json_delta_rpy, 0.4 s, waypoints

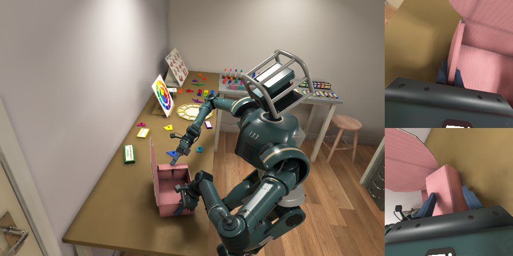R 445 -120 81, 57 61 -55, 2 -68 -73, 64. L 437 135 27, 53 3 -85, 5 -100 0, 9. Base. Camera 494 873 916, -12 -84 -52, -99 11 5

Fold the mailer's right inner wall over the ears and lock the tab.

{"right": {"position": {"x": -0.7, "y": 28.8, "z": -3.1}, "rotation": {"roll": -9.2, "pitch": -0.2, "yaw": 0.0}, "grip": 0.54}, "left": {"position": {"x": 1.0, "y": -1.0, "z": -3.9}, "rotation": {"roll": 0.0, "pitch": -1.4, "yaw": -0.2}, "grip": 0.04}}
